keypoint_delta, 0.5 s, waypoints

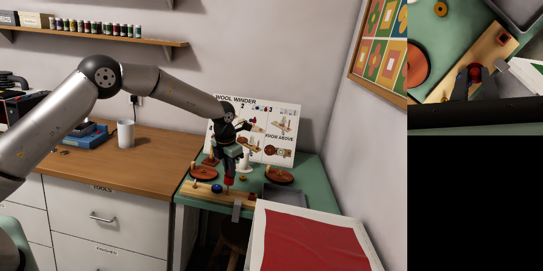R 128 447 813, 23 96 15, 55 0 -84, 19. Base. Camera 1338, 3 37 93, 100 -8 0

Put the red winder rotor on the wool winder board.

R499542500512500485492500515 B500500500
